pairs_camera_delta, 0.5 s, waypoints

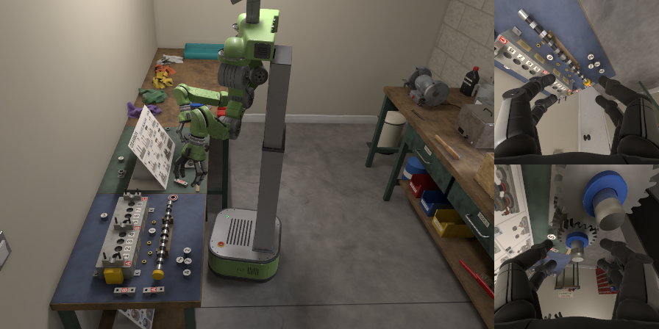R -304 -140 2013, 18 98 8, 92 -20 34, 71, tips 19 -43 146, 18 43 147, -18 43 147, -18 -42 147. L -233 57 1471, -25 92 29, 82 36 -44, 64, tips 18 40 146, 18 -40 147, -18 -40 146, -18 40 147. Base. Camera 2023, 5 -81 -58

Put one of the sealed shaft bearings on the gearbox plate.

R: position x=+0 y=-8 z=-6 rotation rx=+0.0 ry=+0.0 rz=-0.1 grip=-1 thumb thumb_x=+0 thumb_y=+0 thumb_z=+0 index index_x=+0 index_y=-1 index_z=+0 middle middle_x=+0 middle_y=+0 middle_z=+0 ring ring_x=+0 ring_y=+0 ring_z=+0 | L: position x=+0 y=+0 z=+0 rotation rx=-0.1 ry=+0.0 rz=+0.0 grip=-1 thumb thumb_x=+0 thumb_y=+0 thumb_z=+0 index index_x=+0 index_y=+0 index_z=+0 middle middle_x=+0 middle_y=+0 middle_z=+0 ring ring_x=+0 ring_y=+0 ring_z=+0 | base forward=+0 left=+0 turn_left=+0.0
